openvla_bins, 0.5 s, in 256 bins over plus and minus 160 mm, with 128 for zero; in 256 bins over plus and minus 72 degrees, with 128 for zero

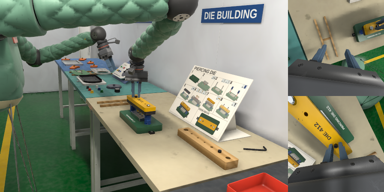R -40 -6 1267, -4 97 26, -100 -5 4, 18. L -180 -157 1451, 36 91 20, -10 25 -96, 60. Base. Camera 1315, 4 -96 -26

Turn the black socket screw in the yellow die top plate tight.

129 128 128 124 220 153 0 128 128 128 128 128 128 139 128 128 128
